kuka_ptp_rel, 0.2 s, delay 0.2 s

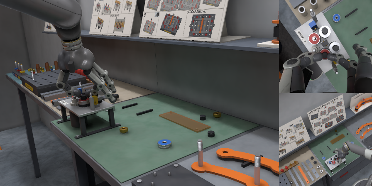R joints 58 -2 53 115 -2 63 27, 534 14 118, 24 16 -96, 55 -83 0, 12, tips 0 -20 159, 30 94 176, 0 15 161, -30 99 175. Torso joints 592. Base. Camera -132 -750 388, 76 60 -27, 60 -80 -9

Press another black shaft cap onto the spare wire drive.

GRIP(21.6)
SET_thumb({thumb_x 0.0, thumb_y -1.7, thumb_z -0.1})
SET_index({index_x 0.0, index_y 3.4, index_z -1.4})
SET_middle({middle_x 0.0, middle_y 3.6, middle_z 0.0})
SET_ring({ring_x 0.0, ring_y 3.0, ring_z -1.5})
